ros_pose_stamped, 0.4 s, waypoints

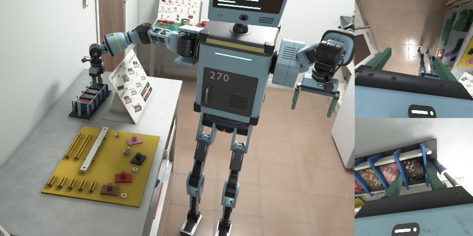R -37 -797 97, -1 0 -100, -99 -13 1, 62. L 479 354 506, 0 0 -100, 0 -100 0, 110. Base. Camera 1676 225 1130, -81 -24 -54, -33 94 7
right_pose: {position: {x: -0.0367, y: -0.7967, z: 0.0974}, orientation: {x: 0.752, y: -0.659, z: -0.006, w: 0.002}}
right_gripper: {position: 0.0615}
left_pose: {position: {x: 0.4789, y: 0.3545, z: 0.5057}, orientation: {x: 1.000, y: 0.000, z: 0.000, w: 0.000}}
left_gripper: {position: 0.1100}
base: {forward: 0.0000, left: 0.0000, turn_left: 0.000}

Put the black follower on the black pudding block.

right_pose: {position: {x: -0.0358, y: -0.7964, z: 0.1456}, orientation: {x: 0.751, y: -0.661, z: -0.005, w: 0.009}}
left_pose: {position: {x: 0.4785, y: 0.3545, z: 0.5052}, orientation: {x: 1.000, y: 0.001, z: 0.000, w: 0.000}}
base: {forward: 0.0001, left: 0.0000, turn_left: 0.000}
